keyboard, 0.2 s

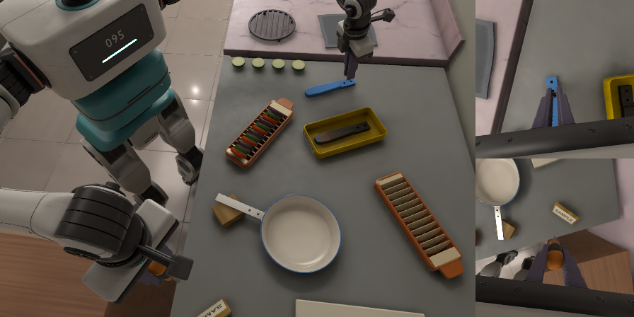R -160 558 105, 0 100 1, -53 0 -85, 28. L 329 739 740, 17 98 5, 29 0 -96, 9. Base. Camera 798, -4 86 50, 100 4 0

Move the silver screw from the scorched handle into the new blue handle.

R> x28 L> a1 f13 w3 x9
